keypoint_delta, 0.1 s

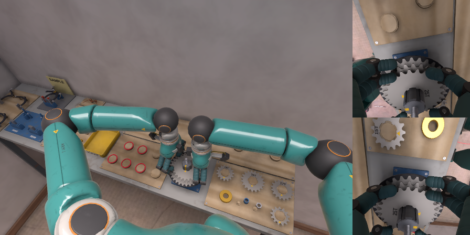R 20 671 342, -1 100 -1, -19 -1 -98, 41, tips 0 -30 129, 12 28 131, -12 29 131. L -77 670 383, -1 100 0, 57 1 82, 41, tips 0 30 130, 12 -28 130, -12 -29 131. Base. Camera 749, -8 74 66, 99 10 0

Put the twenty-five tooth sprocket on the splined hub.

R497501500496500486502500515t500505499i500500500m500491497 L502501498493499490510500514t500494497i500500500m500513496 B500500500
